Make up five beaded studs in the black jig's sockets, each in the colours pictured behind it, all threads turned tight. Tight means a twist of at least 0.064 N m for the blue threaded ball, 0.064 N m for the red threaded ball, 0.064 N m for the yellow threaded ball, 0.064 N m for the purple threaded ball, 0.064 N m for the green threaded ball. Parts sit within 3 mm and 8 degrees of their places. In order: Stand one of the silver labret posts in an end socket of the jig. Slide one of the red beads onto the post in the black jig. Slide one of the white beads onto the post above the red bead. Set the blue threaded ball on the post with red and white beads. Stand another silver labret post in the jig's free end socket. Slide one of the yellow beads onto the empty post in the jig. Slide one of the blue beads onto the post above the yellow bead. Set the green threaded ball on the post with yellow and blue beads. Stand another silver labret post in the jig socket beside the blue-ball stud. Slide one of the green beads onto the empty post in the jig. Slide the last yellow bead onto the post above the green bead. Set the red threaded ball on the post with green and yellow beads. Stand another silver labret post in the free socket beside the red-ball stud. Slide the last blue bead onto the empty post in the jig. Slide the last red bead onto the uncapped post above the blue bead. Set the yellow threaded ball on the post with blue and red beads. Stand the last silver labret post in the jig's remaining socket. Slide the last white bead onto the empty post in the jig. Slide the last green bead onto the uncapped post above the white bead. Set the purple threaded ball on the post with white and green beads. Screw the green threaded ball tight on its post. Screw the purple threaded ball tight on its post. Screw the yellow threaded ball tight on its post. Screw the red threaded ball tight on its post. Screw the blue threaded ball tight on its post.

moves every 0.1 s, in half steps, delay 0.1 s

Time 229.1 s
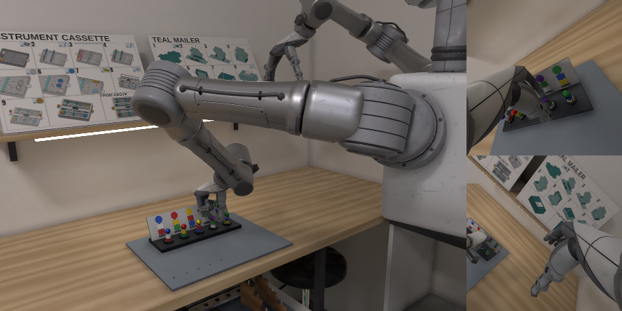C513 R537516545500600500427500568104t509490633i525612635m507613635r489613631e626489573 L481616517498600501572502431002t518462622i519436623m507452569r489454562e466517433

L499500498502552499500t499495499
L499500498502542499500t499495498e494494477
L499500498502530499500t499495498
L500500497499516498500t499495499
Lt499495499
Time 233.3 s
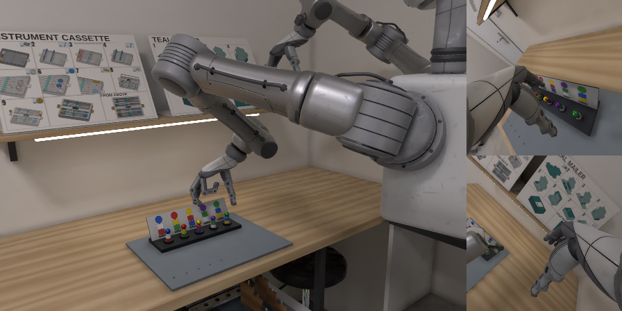C513 R537516545500600500427500568104t509490633i525612635m507613635r489613631e626489573 L483600515499600500600501499096t509507634i524391636m506398636r489456571e475504447

Li501497499
hold
L502498499500498500500t501496500i500504500m500503500
L503494500500492500500t501493501i500508501m500508500
L505490504500484500500t502490500i500510500m500511500
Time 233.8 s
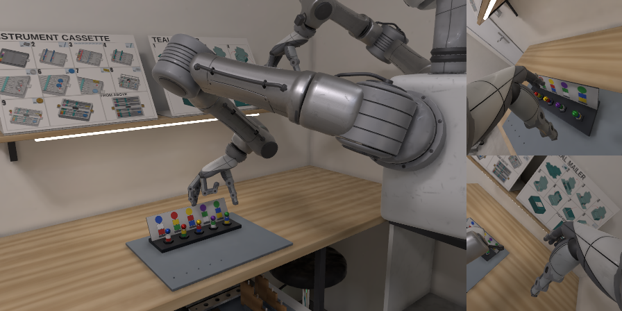C513 R537516545500600500427500568104t509490633i525612635m507613635r489613631e626489573 L483600515499600500600501500101t509507633i525391635m507390635r489456571e475504447

L506488505500482500500t502490500i500510500m500511500
L506488505500482500500t502489500i500511500m500511500
L509490506500480500500t502490500i500511500m500511500
L509492506500478500500t502489500i500511500m500511500e516502526
L510494508500476500500t502489500i500511500m500511500e518504529
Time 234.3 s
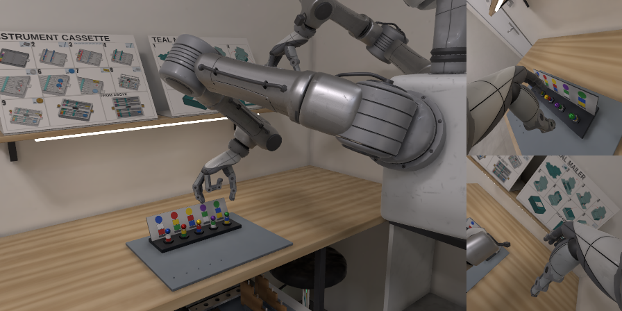C513 R537516545500600500427500568104t509490633i525612635m507613635r489613631e626489573 L485598517500600500598500518068t512492634i525408635m507407635r489456571e478504451

L510496510500474500500t502489500i500511500m500511500e519506531
L511498512500472500500t502490500i500511500m500511500
L512498511500472500500t501491500i500511500m500511500
L511500509500472500500t501491500i500511500m500511500
L510502508500472500500t501492501i500505500m500505500
